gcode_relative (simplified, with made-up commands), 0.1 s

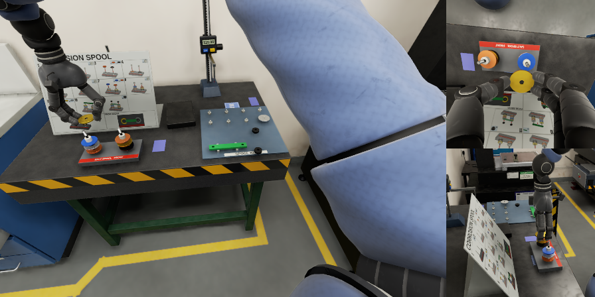R 805 174 155, 0 0 -100, 24 97 0, 40, tips 0 -31 176, 15 31 178, -15 31 178. Base. Camera 133 -32 530, 67 -27 -69, -38 -93 0

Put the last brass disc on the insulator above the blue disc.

G91 G1 X0.1 Y1.4 Z0.3 A0.0 B0.0 C0.0 S25.1
